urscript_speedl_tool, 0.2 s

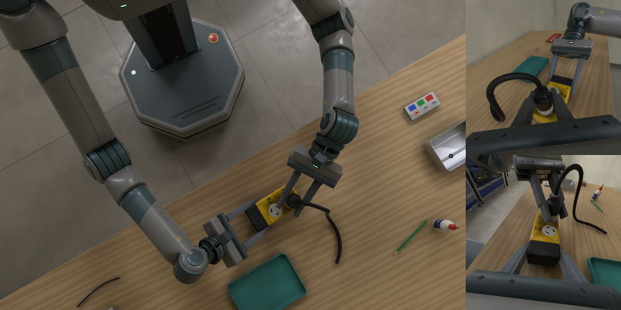R 71 1015 -47, 67 62 41, 52 0 -85, 70. L 146 962 -23, -38 56 -74, -89 0 46, 39. Camera 1841, 0 99 12, 100 0 0

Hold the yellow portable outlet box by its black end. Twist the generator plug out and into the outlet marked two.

speedl(in_tool([-0.003, 0.000, 0.005, 0.00, 0.00, 0.00]), a=5) # right
rq_move(136) # right
speedl(in_tool([0.000, -0.009, 0.001, 0.45, -0.01, -0.30]), a=5) # left
rq_move(197) # left
